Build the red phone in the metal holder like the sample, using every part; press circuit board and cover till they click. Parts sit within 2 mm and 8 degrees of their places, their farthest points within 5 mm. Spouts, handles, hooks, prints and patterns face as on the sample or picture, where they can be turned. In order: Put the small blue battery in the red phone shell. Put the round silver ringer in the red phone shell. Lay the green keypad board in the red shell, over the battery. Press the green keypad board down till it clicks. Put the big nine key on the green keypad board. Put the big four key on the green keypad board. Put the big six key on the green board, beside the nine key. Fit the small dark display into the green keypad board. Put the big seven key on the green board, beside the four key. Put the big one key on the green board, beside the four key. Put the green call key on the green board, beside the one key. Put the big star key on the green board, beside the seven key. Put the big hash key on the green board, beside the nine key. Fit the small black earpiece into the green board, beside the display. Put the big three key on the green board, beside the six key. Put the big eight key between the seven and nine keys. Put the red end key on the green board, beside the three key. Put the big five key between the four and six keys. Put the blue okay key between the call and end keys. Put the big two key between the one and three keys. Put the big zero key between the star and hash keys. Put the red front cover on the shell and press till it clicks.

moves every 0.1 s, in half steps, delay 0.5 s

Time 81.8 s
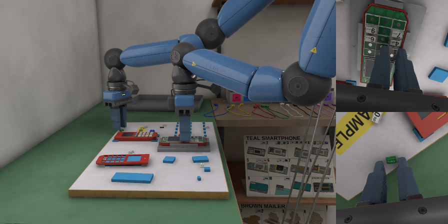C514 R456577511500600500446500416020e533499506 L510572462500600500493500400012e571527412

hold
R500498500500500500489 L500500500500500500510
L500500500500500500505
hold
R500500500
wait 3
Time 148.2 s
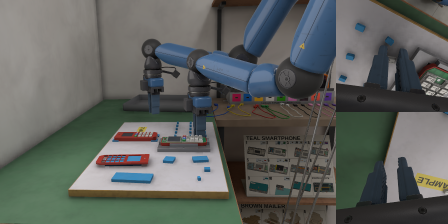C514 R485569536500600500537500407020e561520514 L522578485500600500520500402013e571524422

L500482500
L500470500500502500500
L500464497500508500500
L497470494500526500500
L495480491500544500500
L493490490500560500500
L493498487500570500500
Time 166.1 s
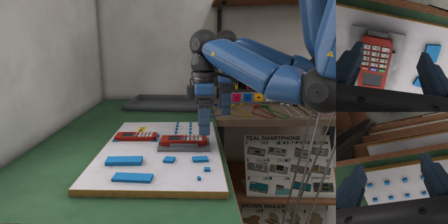C514 R546564511500600500493500400080e622528500 L523565459500600500493500400080e579529407

hold
hold
hold
hold
hold
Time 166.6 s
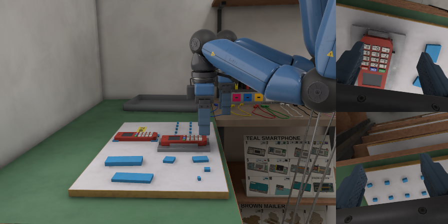C514 R546564511500600500493500400080e622528500 L523565459500600500493500400080e579529407

done
